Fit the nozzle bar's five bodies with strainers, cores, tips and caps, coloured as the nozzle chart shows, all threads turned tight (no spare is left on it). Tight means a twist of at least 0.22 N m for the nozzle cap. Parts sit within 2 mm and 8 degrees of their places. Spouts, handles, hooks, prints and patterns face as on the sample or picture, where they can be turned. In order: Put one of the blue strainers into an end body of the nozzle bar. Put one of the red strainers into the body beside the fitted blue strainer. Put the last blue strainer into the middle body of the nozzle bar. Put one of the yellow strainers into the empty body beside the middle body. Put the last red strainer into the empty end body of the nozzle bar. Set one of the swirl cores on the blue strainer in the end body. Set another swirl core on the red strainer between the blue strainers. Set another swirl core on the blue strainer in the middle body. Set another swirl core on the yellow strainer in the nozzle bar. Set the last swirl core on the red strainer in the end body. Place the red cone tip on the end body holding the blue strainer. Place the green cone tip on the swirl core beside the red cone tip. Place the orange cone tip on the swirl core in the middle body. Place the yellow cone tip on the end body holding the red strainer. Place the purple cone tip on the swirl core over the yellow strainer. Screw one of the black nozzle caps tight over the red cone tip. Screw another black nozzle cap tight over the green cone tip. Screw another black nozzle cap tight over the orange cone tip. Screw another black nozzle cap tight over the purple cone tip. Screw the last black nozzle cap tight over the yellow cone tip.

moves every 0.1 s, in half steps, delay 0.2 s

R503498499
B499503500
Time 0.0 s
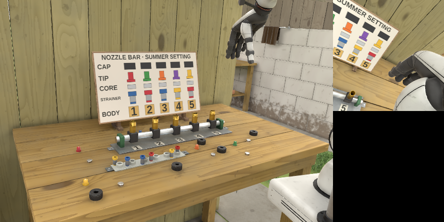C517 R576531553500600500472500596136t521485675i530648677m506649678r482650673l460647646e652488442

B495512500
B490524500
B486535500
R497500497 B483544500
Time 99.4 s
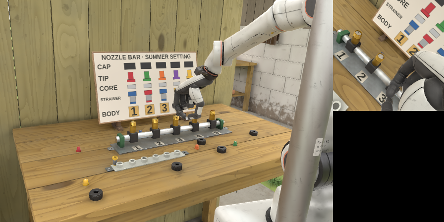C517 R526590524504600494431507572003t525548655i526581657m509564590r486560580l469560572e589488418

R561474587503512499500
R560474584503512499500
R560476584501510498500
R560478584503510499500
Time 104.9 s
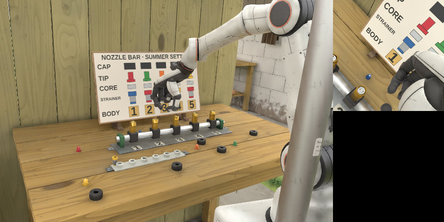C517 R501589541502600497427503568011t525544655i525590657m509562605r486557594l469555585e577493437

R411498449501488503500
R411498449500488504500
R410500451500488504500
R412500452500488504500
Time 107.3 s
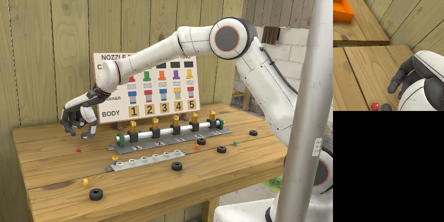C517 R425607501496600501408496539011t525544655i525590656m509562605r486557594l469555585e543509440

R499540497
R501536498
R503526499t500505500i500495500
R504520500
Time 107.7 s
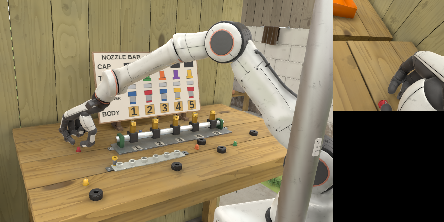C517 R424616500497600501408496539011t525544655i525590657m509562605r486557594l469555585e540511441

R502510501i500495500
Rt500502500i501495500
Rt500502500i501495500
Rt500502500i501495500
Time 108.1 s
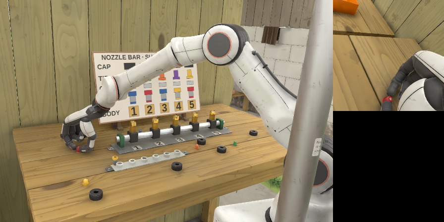C517 R424620500496600501408496539004t525549655i525585657m509562605r486557594l469555585e539513442

Rt500503500i500495500
Rt500500499i500499499
Rt500502498i500497498m500500498r500500498l501500498
Rt501505497i501496497m500499495r500500496l501501496
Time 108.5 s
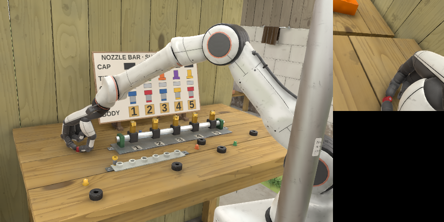C517 R424620500496600501408496539000t524549655i526581657m509562605r486557594l469555585e539513442

Rt501506497r500500496
Rt501506498i501495498m500500495r500500496l501501496
Rm500500495r500500496l501501496
R504496500r500500496
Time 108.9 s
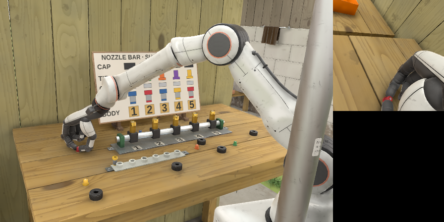C517 R424620500496600501408496539000t525551654i526580656m509561600r486557590l470556581e539513442

Rm500500496r499501496l500501497
Rm500500496r499501496l500501497
hold
Rm500501496r500501496l500501497
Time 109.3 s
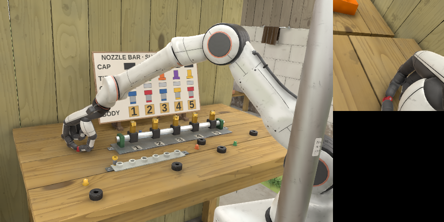C517 R424620501496600501408496539000t525551654i526580656m509561595r486557585l470557577e539512442

R503494499
R503478499
R508458501m500502498r500502498l500501499
R524442506
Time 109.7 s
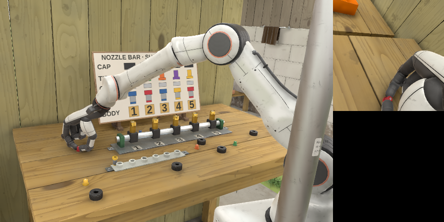C517 R424619500496600501408496539000t525551654i526580656m509562591r486558581l469559573e539512442

R542436514
R556430522r499502499
R568432525
R571436526
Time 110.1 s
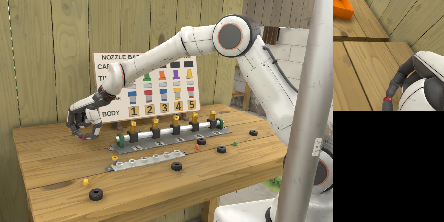C517 R432605504496600502408495540000t525551654i526580656m509564589r486560580l469560573e548505440

R573438527
R575438528498498499500
R575438528
R576440530499498497500
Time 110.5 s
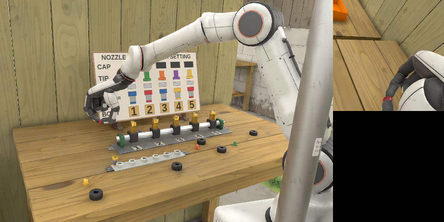C517 R447591510495600501408495539000t525551654i526580656m509564589r485561579l469560573e559498437

R577448529
R577472529
R575496528
R562510522
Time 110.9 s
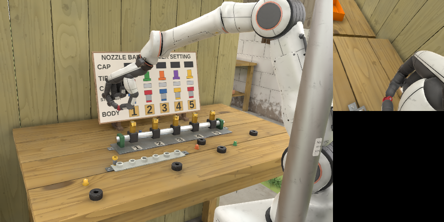C517 R463581516495600501408495539000t525551654i526580656m509564589r485561579l469560573e569494434

R543510516
R523506508
hold
R503498499
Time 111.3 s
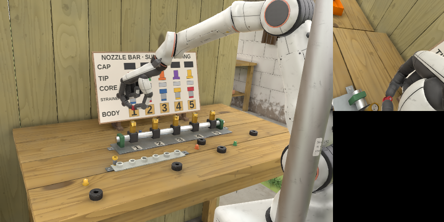C517 R473583520496600501408496539000t525551654i526580656m509564589r485561579l469560573e572493434

R503498499
hold
hold
R499510497
R497522497502498501500
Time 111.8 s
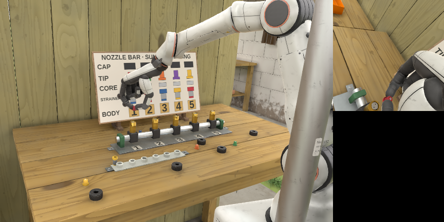C517 R473583520496600501408496539000t525551654i526580656m509564589r485561579l469560573e572493434

R497530497
R499532497
R500530500
R503526499
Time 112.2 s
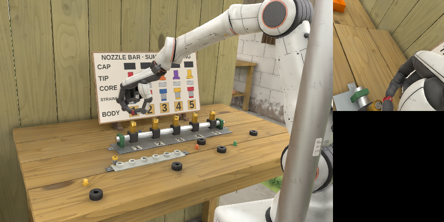C517 R472588520496600501407496538000t525551654i526580656m509564589r485561579l469560573e571494435

R503520499
R503514499t501504499i501496498
R503506499t500501500i500499500
R503502499t500499500i500501500
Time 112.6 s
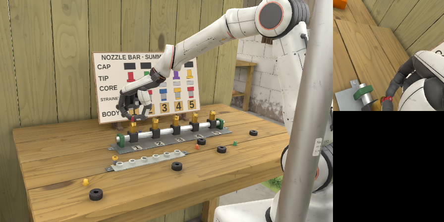C517 R472595520496600501407496538000t525551654i526580656m509564589r485561579l469560573e569495437

Rt500499500
Rt500498499i500502499
Rt500497500i500503500
Rt500496500i499504500
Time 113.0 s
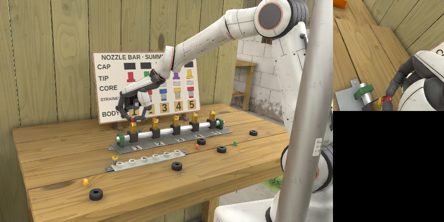C517 R472595520496600501407496538002t524549654i526581656m509564589r485561579l469560573e569495437

Rt500498500i499504500m500499504r500499502l500499502
Rm500499508r500500505l501497507
Rt500501500m500499508r500498505l500498505
Rm499500509r500497509l501498507
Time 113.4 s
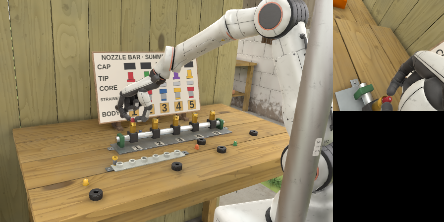C517 R472595520496600501407496538007t524546654i525586656m509563591r486561581l468559574e569495437

R503494497t500498501i499503501m499499508l501499505
R505476498m500500503r500501505l502498504
R511456500t500497500m500500503r500500503l501500502
R538452503500502500500i500501500m500500503r500500503l501500502
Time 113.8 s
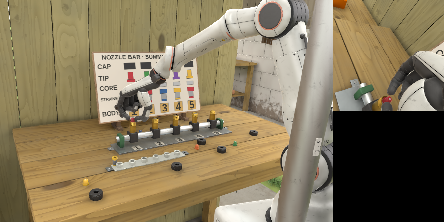C517 R472594520496600501407496538009t524545655i525589657m509562603r486558590l469556582e570494436

R571462506t500499500m500500503r500499502
R596484510500502500500m500500502r500499502
R606506512498502499500
R608516511498504499500
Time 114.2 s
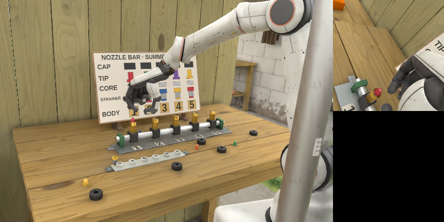C517 R482586521496600502408495539011t524544654i525590657m509562605r486558593l470556584e575492433

R610518512
R610518512498502499500
R609520514499502497500
R609522514499504497500
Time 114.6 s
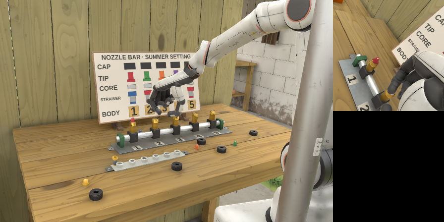C517 R505589523495600502409495541011t524544655i525590657m509562605r486557594l470556584e583490427

R608522511
R610524512499502497500
R610522512499504497500
R609522514
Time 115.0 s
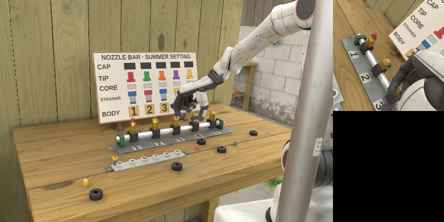C517 R532595527495600502410495543011t524544655i525590657m509562605r486557594l470556584e589489425

R608522511499502497500
R607522513499504497500
R607522513
R606524512499502497500
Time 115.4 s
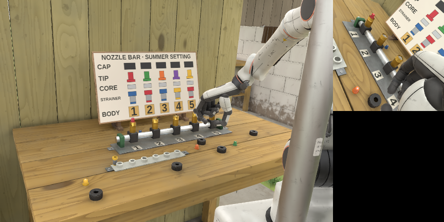C517 R552599529495600502411495545011t524544655i525590657m509562605r486557594l470556584e591489426

R596526510499502497500
R577522509
R554516506499502497500
R529508504
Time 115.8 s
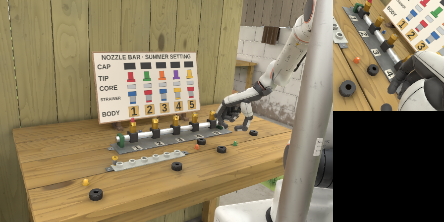C517 R575604532495600501412495547011t524544655i525590657m509562605r486557594l470556584e596490431

hold
hold
hold
hold
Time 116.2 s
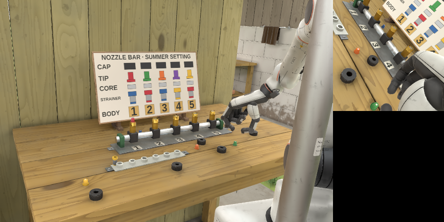C517 R579606532496600501412496547011t524544655i525590657m509562605r486557594l470556584e596491433

hold
R498500499
hold
hold
hold
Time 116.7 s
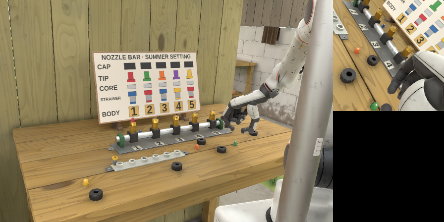C517 R579606532496600501412496547011t524544655i525590657m509562605r486557594l470556584e596491433

R499512497
R495526496501500498500
R494538498
R496540498
R499540497
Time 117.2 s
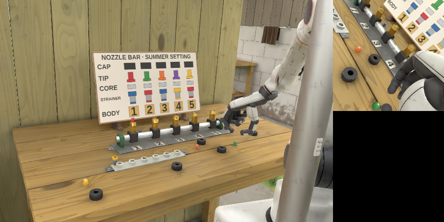C517 R578609532497600501412496547011t524544655i525590657m509562605r486557594l470556584e596491434

R501532498t500503500i500496500
R501524498t500505500i500494500
R501516498
R501508498t500503500i501494499
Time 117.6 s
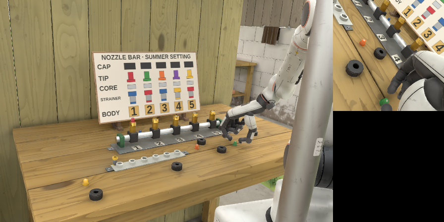C517 R578617532497600501412497547010t524544655i525589657m509562605r486557594l470556584e597492438

Rt500502500i501494499
Rt500502500i501494500
Rt500503500i500495500
Rt500500499i500499499
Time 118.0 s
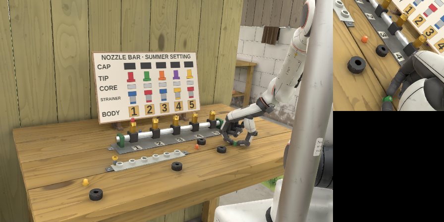C517 R578620532497600501412497547002t524549655i526582657m509562605r486557594l470556584e597493440

Rt501503498i501497497m500500497r500500497l500500498
Rt501505497i501495496m500499495r500500496l501500496
Rr500500496
R500496500t501507497i501494497m500500495r500500496l501501496
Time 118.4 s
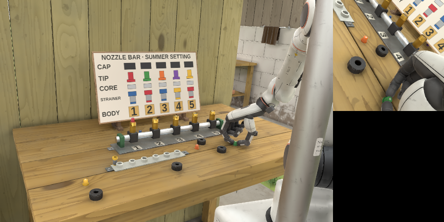C517 R578620532497600501412497547002t524549655i526581657m509562604r486557593l470556583e597493440

R498478499m500500495r500500496l501501496
R492460499r500501496
R468448497m500500496r500501496l500501497
R440448498500502500500m500500496r500501496l500501497
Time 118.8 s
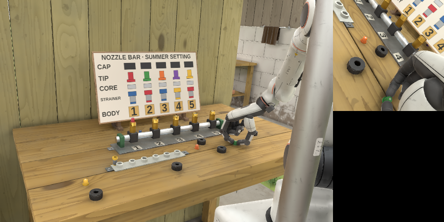C517 R577617532497600501412496547001t525549655i526581657m509562597r486557587l470557578e597492437

R420450499
R411454499m500501496r499501496l500501497
R409456498499502502500
R409456498
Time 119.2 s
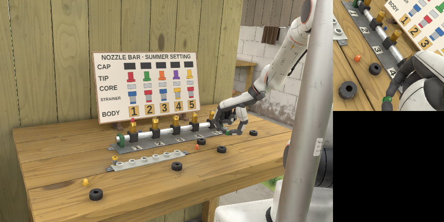C517 R566607532497600501412497548001t525549655i526581657m509562593r486558583l470558575e593490431

R409456498m500502498r500502499l500501499
R409456500501502503500
R411454499
R411456499r499502499
